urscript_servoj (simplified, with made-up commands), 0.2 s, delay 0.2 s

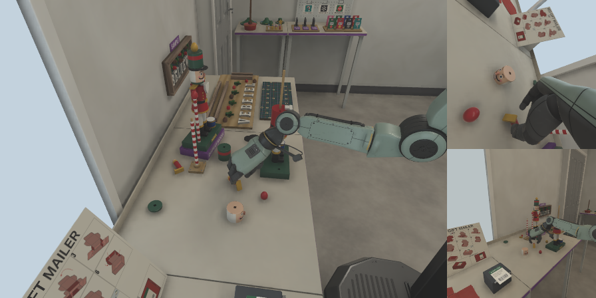R joints 11 15 78 23 -56 -71, 692 -54 66, 28 -28 -92, 71 71 0, 22, tips 19 28 149, 20 85 150, 8 53 90, -13 48 80. Torso joints 776. Base. Camera 581 654 739, 19 -77 -61, -98 -21 -3
servoj([0.1886, 0.2570, 1.3578, 0.4024, -0.9700, -1.2313])
rq_move(207)
set_thumb([0.019, 0.028, 0.149])
set_index([0.020, 0.085, 0.150])
set_middle([0.008, 0.053, 0.090])
set_ring([-0.013, 0.048, 0.080])
set_torso([0.776])
set_base([0.000, 0.000, 0.0000])

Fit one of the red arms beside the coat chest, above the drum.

servoj([0.1853, 0.2691, 1.3151, 0.4023, -0.9371, -1.2318])
set_thumb([0.020, 0.028, 0.149])
set_middle([0.007, 0.053, 0.089])
set_ring([-0.013, 0.049, 0.080])
set_base([0.000, 0.000, -0.0002])
